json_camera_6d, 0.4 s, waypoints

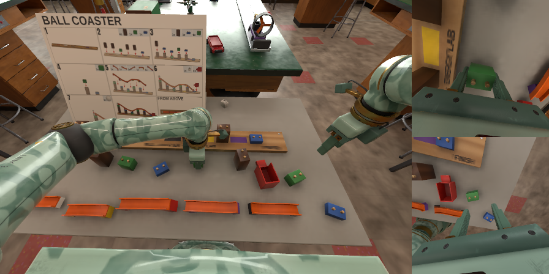R 347 26 432, 1 60 80, 92 -32 23, 50. L -28 85 585, -1 59 81, 2 81 -59, 50. Base. Head 1 54. Camera 1320, 0 -59 -81
{"right": {"position": [0.347, 0.026, 0.432], "rotation": [-0.399, -0.734, 0.549, 0.917, -0.324, 0.233], "gripper": 0.050}, "left": {"position": [-0.028, 0.085, 0.585], "rotation": [1.000, -0.009, 0.016, 0.017, 0.809, -0.588], "gripper": 0.050}, "base": [0.000, 0.000, 0.000], "head": [0.023, 0.944]}

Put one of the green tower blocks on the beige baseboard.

{"right": {"position": [0.347, 0.026, 0.432], "rotation": [-0.399, -0.734, 0.549, 0.917, -0.324, 0.233], "gripper": 0.050}, "left": {"position": [-0.050, 0.051, 0.563], "rotation": [0.978, -0.164, 0.126, 0.207, 0.788, -0.580], "gripper": 0.036}, "base": [0.000, 0.000, 0.000], "head": [0.023, 0.944]}
